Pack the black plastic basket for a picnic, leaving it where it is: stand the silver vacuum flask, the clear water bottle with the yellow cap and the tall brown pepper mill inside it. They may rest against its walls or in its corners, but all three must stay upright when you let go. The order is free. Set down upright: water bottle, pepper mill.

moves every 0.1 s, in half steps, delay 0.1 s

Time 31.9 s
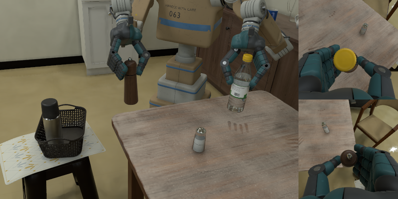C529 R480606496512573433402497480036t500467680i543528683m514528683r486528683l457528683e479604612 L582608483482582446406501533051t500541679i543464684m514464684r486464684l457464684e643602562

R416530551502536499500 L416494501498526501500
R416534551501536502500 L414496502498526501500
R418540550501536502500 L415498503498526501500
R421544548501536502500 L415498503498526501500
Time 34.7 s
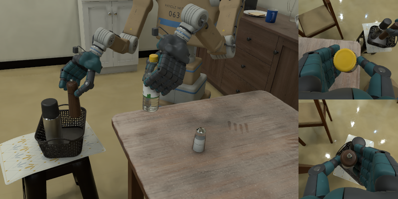C529 R422646530453574451426497567036t500467680i543528683m514528683r486528683l457528683e474628637 L506613485449582473455501589051t500541679i543464684m514464684r486464684l457464684e585602558

R487534509501512502500 L502518504495506498500
R484556513501518502500 L502526504495508498500
R483564514498518501500 L502524504495508498500
R485574515498516501500 L502522504495506498500t500477495m500513497r500512497
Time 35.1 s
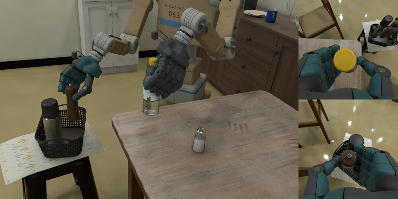C529 R418656531448574456433496574036t500467680i543528683m514528683r486528683l457528683e476629638 L506618485449581472458505591051t500541679i543464684m514464684r486464684l457464684e586605560

R487578514498514501500 L502514504496504497500
R493580508500510500500 L502508504
R497580506 L504508503500500500500
R502572504 L502504504
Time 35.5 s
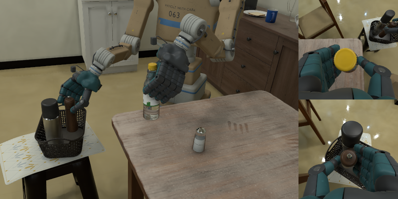C529 R415673533445574461440496580036t500467680i543528683m514528683r486528683l457528683e478630638 L506622485449582472461507592051t500541679i543464684m514464683r486464684l457464683e586607561

R505560504 L502500504
R505544504 L501496502
R503532505
R502516504 L502496504
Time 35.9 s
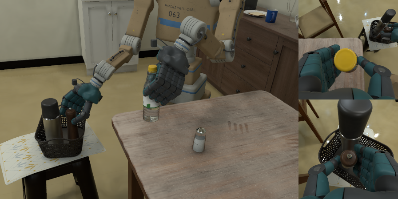C529 R415686533444573461440496580036t500467680i543528683m514528683r486528683l457528683e479630638 L507623485449581472461507592051t500541680i543464684m514464683r486464684l457464683e586608561

hold
hold
hold
hold
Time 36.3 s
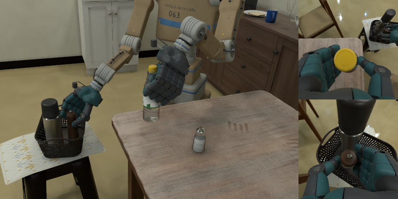C529 R416688533444573461439497580036t500467680i543528683m514528683r486528683l457528683e479630638 L507623485449581472461507592051t500541680i543464684m514464683r486464684l457464683e586608561

R501498502
hold
R501498502
R501498502
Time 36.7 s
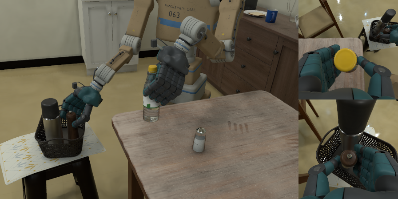C529 R415689533445573461439497580036t500467680i543528683m514528683r486528683l457528683e479630638 L507624485449581472461507592051t500541679i543464684m514464683r486464684l457464683e586608561

R502500504
R502500504
R502500504
R501500502
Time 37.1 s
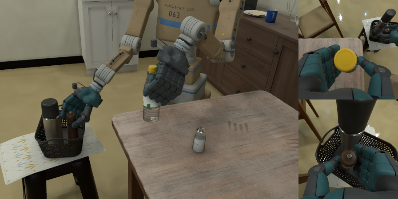C529 R415690533445573461439496580036t500467680i543528683m514528683r486528683l457528683e479630638 L507624485449581472461507592051t500541679i543464684m514464683r486464684l457464683e586608561

R501498502
R501498502
R502498504
R502500504
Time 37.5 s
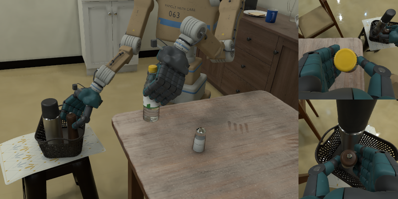C529 R415691533444573461439496580036t500467680i543528683m514528683r486528683l457528683e479630638 L507624485449581472461507592051t500541679i543464684m514464683r486464684l457464683e586608561

hold
R502494504 L502494504
hold
hold
